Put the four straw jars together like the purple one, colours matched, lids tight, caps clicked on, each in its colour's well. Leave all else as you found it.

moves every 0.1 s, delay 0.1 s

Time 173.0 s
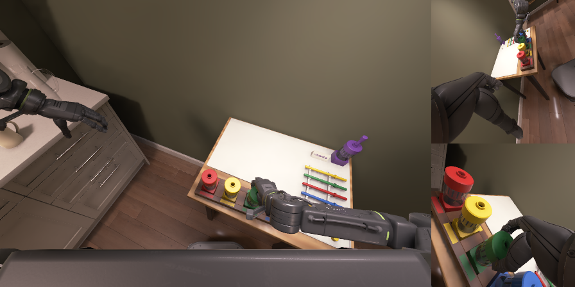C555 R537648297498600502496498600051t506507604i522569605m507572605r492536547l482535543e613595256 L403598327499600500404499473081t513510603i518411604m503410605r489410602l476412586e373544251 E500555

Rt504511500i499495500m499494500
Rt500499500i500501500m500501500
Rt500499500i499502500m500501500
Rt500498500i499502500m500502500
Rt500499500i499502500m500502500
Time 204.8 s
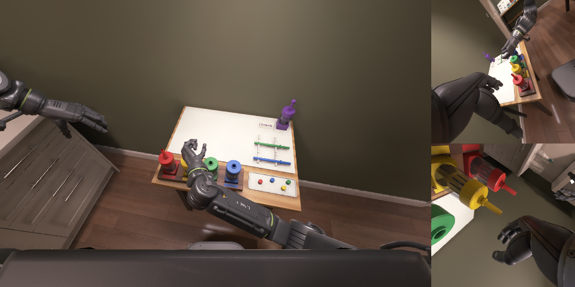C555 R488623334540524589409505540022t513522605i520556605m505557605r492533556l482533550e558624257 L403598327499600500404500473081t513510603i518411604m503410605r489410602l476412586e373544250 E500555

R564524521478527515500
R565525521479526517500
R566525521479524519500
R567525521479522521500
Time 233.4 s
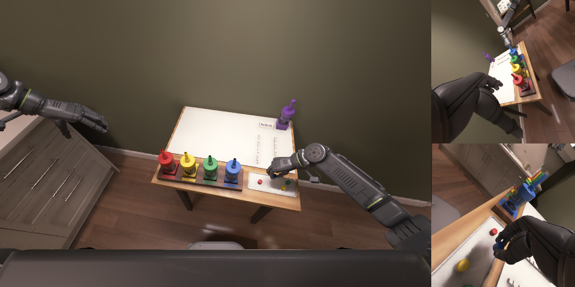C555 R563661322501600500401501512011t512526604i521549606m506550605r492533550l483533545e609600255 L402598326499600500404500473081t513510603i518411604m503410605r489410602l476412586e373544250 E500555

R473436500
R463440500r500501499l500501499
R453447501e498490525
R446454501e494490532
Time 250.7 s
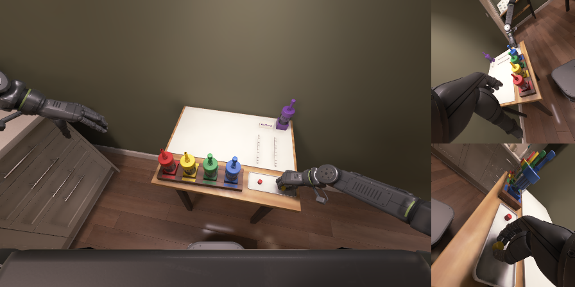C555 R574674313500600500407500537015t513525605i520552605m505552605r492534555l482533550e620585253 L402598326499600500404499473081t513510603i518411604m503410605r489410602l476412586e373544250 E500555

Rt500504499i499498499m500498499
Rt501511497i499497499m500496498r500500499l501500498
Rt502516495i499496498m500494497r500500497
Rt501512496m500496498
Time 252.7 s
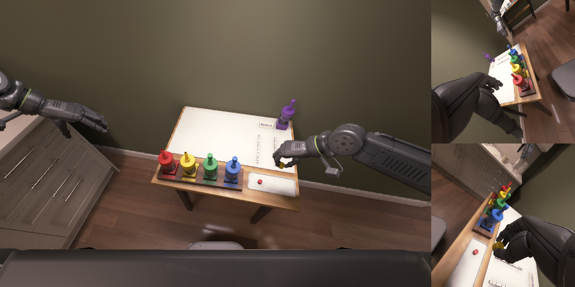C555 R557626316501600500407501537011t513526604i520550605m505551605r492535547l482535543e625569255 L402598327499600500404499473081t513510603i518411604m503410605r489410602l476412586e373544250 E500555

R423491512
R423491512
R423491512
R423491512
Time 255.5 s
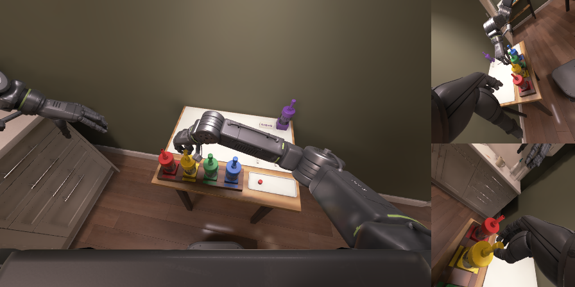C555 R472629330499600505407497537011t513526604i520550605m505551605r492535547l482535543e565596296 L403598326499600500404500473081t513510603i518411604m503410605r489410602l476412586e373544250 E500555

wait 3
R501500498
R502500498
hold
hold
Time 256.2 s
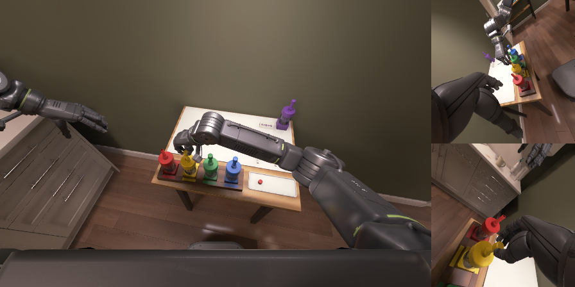C555 R472629329499600505407497537011t513526604i520550605m505551605r492535547l482535543e565596296 L403598326499600500404500473081t513510603i518411604m503410605r489410602l476412586e373544250 E500555

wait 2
R501500499500499500500t500508498i499496499m500496499
Rt500501500i500499500m500499500
Rt500499500i500501500m500501500
Rt500498500i500502500m500502500
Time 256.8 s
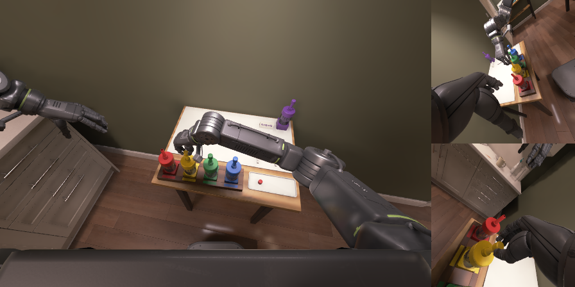C555 R473629329499600505407497536013t513526605i520551606m505551606r492535547l482535543e566596296 L403598326499600500404500473081t513510603i518411604m503410605r489410602l476412586e373544250 E500555

Rt500498500i500502500m500502500
R501497499t500498500i500503500m500503500
R501488499t500492500i500509500m500509500r500500502l500500502
R503476498i500509500r500499503l500499503
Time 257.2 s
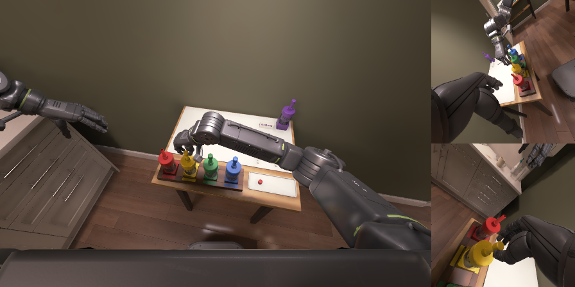C555 R473629329499600505407497536018t513523605i520554606m505554606r492535547l482535543e565596296 L403598326499600500404500473081t513510603i518411604m503410605r489410602l476412586e373544250 E500555

R511463497500501500500r500499506l500498505e509484509
R523457496t500498500r500499505e520481508
R541466494r500500503l500500503
R557481492r500500502l501500501
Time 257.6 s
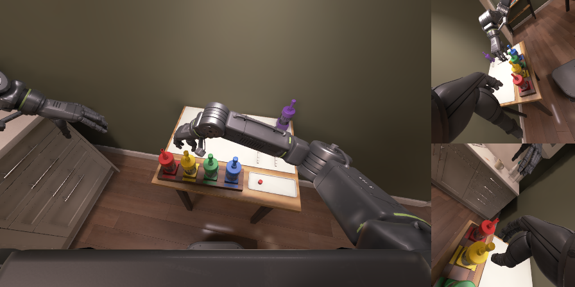C555 R476619329499600505407497537033t513516605i520562606m505562606r492534553l482533548e568593298 L403598326500600500404500473081t513510603i518411604m503410605r489410602l476412586e373544250 E500555

R568497490499500500500r500500502l501500501
R572506489l500500501
R573510489498500499500l500500501
R573512489r500500501l500500501
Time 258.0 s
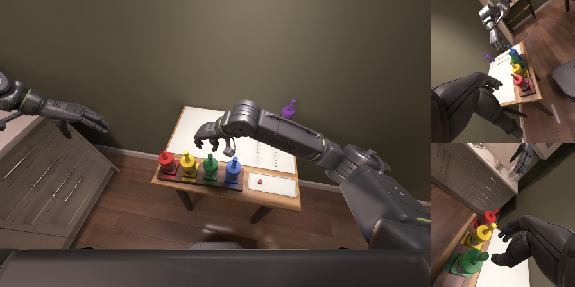C555 R496617326498600505407496537033t513516605i520562606m505562606r492534555l482533549e584591293 L403598326499600500404500473081t513510603i518411604m503410605r489410602l476412586e373544250 E500555

R573512490
R574513489
R574513489498500499500
R574515489
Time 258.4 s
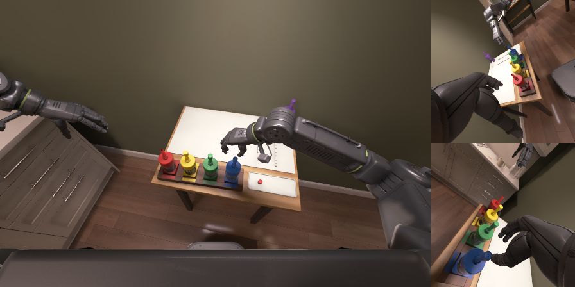C555 R518621324499600504407498537033t513516605i520562606m505562606r492534555l482533550e603587281 L402598326500600500404500473081t513510603i518411604m503410605r489410602l476412586e373544250 E500555

R571520490
R566529491
R557540492499500499500
R547551493499500499500
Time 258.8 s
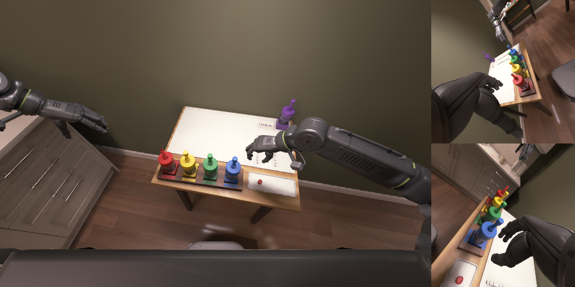C555 R539628321499600502407498537033t513516605i520562606m505562606r492534555l482533550e617580267 L402598326499600500404500473081t513510603i518411604m503410605r489410602l476412586e373544250 E500555

R533561495
R521567496499500499500
R511571497
R505570498e484527504
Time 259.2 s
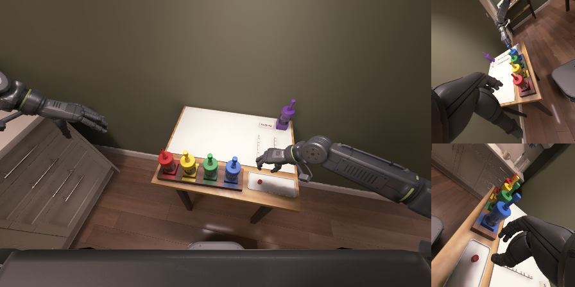C555 R549647320500600501407499537033t513516605i520562606m505562606r492534555l482533550e619581260 L402598326499600500404500473081t513510603i518411604m503410605r489410602l476412586e373544250 E500555

R502561498
R501548498
R501530498
R501516498
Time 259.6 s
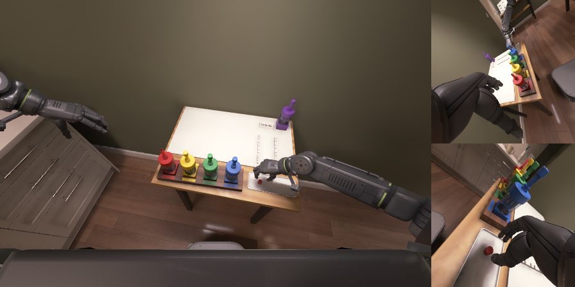C555 R550664320500600500407500537033t513516605i520562606m505562606r492534555l482533550e615589261 L402598326499600500404499473081t513510603i518411604m503410605r489410602l476412586e373544250 E500555

hold
hold
hold
hold
R500507500499500500500t500506500i500494500m500494500
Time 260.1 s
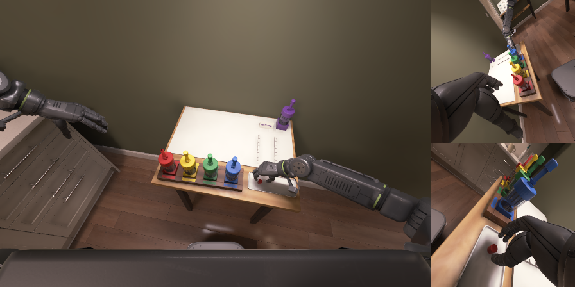C555 R550668320500600500407500537033t513516605i520562606m505562606r492534555l482533550e614591261 L402598326499600500404500473081t513510603i518411604m503410605r489410602l476412586e373544250 E500555

R499514501
R499518501t500506500i500494500m500494500
R499517500t500506500i500493500m500494500
R500512499t500505500i500493500m500494500
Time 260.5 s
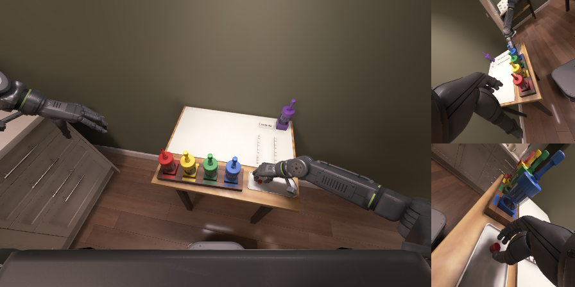C555 R550672320500600499407501537021t513522605i520556606m505556606r492534555l482533550e612593262 L402598326499600500404500473081t513510603i518411604m503410605r489410602l476412586e373544250 E500555

Rt500505500i500493500m500494500
Rt500502499i500495499m500494499
R501501499t500505499i499497499m500498499
Rt501511497i499495498m500496498r500500499l500500499
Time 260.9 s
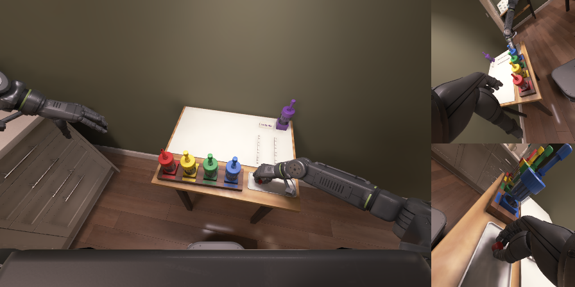C555 R550674320500600500407500537014t513524605i521550606m505550606r492534555l482533550e611594262 L402598326499600500404500473081t513510603i518411604m503410605r489410602l476412586e373544250 E500555

Rt502518495i498494498m500495497r500500497l501500498
Rt502518494i498493497m500494497
Ri498492497m500493497l501500498
Ri498491497r500500498l500500498
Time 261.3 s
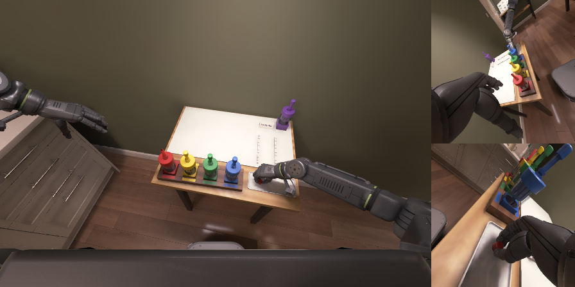C555 R550674320500600499407500537012t513526605i520551606m505550605r492534553l482533548e611594262 L402598327499600500404500473081t513510603i518411604m503410605r489410602l476412586e373544250 E500555

Rr500500498
R501498499r500500498l500500498
R501488499
R501475499i499490497r500500498l500501498
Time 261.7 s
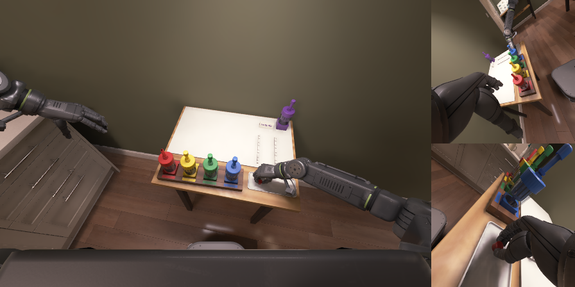C555 R550674320500600499407501537012t513527604i520551606m506550605r492534551l482533546e611594262 L402598326499600500404500473081t513510603i518411604m503410605r489410602l476412586e373544250 E500555

R500456499
R500442499
R499433499r500501498l500501498
R498429499
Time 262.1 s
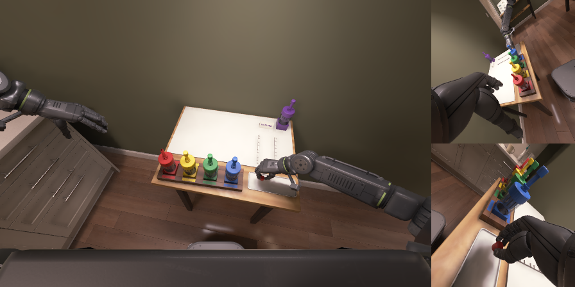C555 R550661320501600500407501537011t513527604i521550606m506550605r492534549l482534544e615589261 L402598326499600500404500473081t513510603i518411604m503410605r489410602l476412586e373544250 E500555

R494428500
R487429501
R474434502r499501499
R462442504
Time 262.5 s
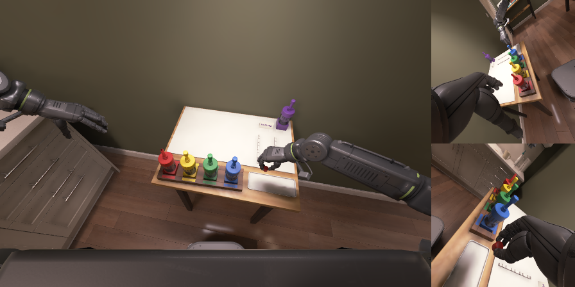C555 R547639321501600500407501537011t513527604i521550606m506550605r492535548l482535543e619580261 L402598326499600500404499473081t513510603i518411604m503410605r489410602l476412586e373544250 E500555

R449454505
R440465507e471514542
R434475508
R430482508
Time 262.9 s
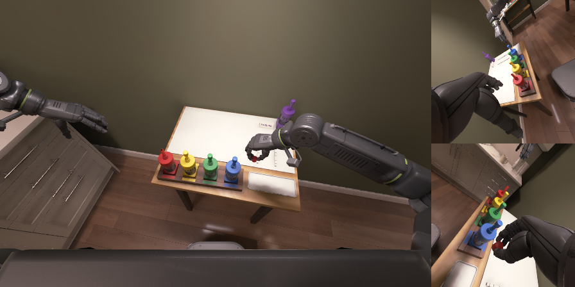C555 R534626322501600499407501537011t513527604i521550606m506550605r491536547l482535543e615581270 L402598326499600500404499473081t513510603i518411604m503410605r489410602l476412586e373544250 E500555

R429486508
R428488508
R428488508
R428488508
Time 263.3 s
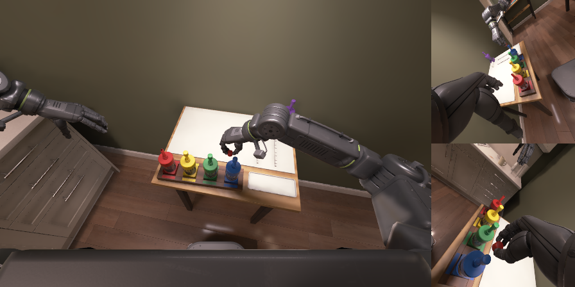C555 R510620325501600499407501537011t513527604i521550606m506550605r491536547l482535543e600587284 L402598326499600500404499473081t513510603i518411604m503410605r489410602l476412586e373544250 E500555

R428488508
R429488508e437494536
R429489508e438485534
R429489508e437481530
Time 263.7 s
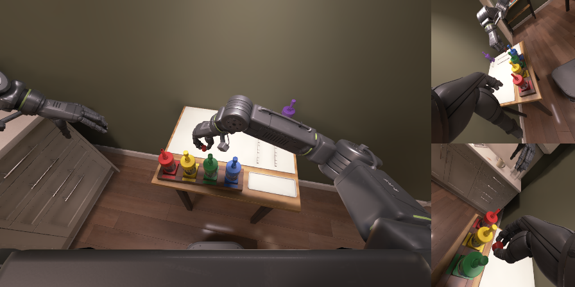C555 R487617328501600499407501537011t513527604i521550606m506550605r491536547l482535543e580589296 L402598326499600500404499473081t513510603i518411604m503410605r489410602l476412586e373544250 E500555

R429489508e436475527
R430490508e434476521
R432500508
R437511508
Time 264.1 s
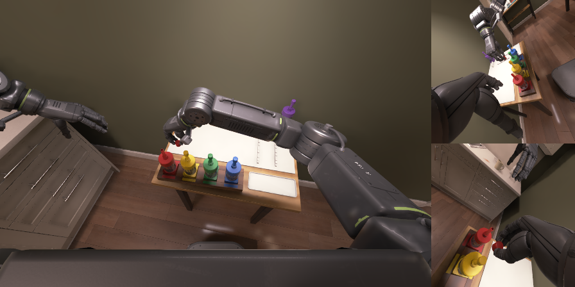C555 R465614331501600499407502537011t513527604i521550606m506550605r491536547l482535543e561582305 L403598326499600500404499473081t513510603i518411604m503410605r489410602l476412586e373544249 E500555

R453526506e452496500
R470533503e470496499
R487528501e487496500
R497517501
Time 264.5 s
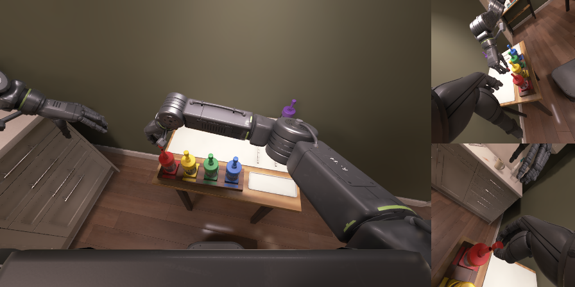C555 R451620332501600499407502537011t513527604i521550606m506550605r491536547l482535543e545580306 L403598326499600500404500473081t513510603i518411604m503410605r489410602l476412586e374544249 E500555

hold
hold
hold
hold
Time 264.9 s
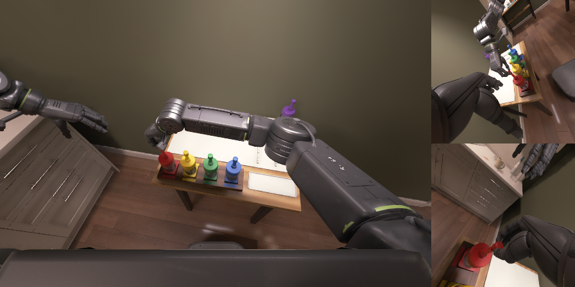C555 R450624333501600499407501537011t513527604i521550606m506550605r491536547l482535543e544579306 L403598326499600500404499473081t513510603i518411604m503410605r489410602l476412586e373544249 E500555

R502502498499500502500
R503505498498500503500
R503508498498500503500t503516495r500501500
R503510499
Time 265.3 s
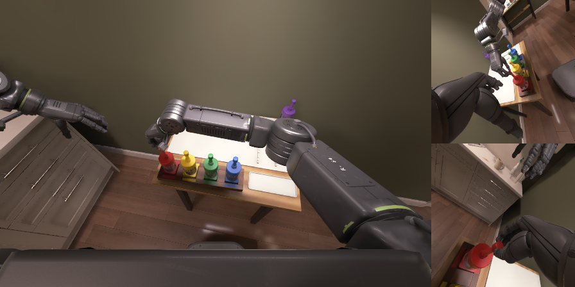C555 R450625333499600498407499537011t513527604i521550606m506550605r491536547l482535543e545580306 L403598326499600500404500473081t513510603i518411604m503410605r489410602l476412586e373544250 E500555

R502511499
R501511499
R501508498
hold
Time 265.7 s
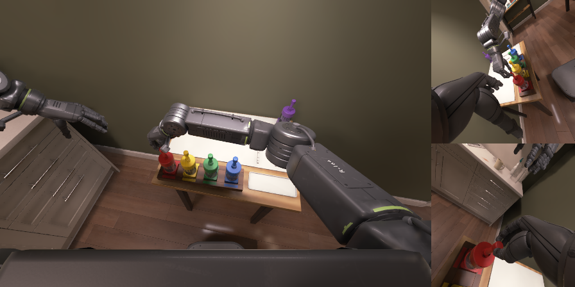C555 R450629333498600497407499537011t514526605i521551606m506550605r491536547l482535543e545582305 L403598326499600500404500473081t513510603i518411604m503410605r489410602l476412586e373544249 E500555

hold
hold
Rt501508498i499495499m499496499
R501500499500499500500t500499500i500499500m500499500
Ri500501500m500501500
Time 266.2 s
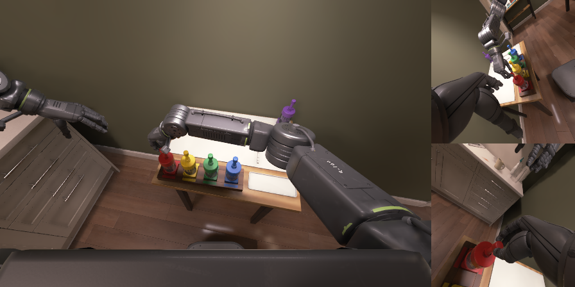C555 R450629333498600497407499537012t514526605i521551606m506550605r491536547l482535543e545583305 L403598326499600500404500473081t513510603i518411604m503410605r489410602l476412586e373544250 E500555

R501500499500500500500t500498500i500502500m501502500
Rt500499500i500503500m500503500
R501498499500500500500t500498500i500503500m500503500
R501492499t500493499i499509499m500509499r500498502l500500502
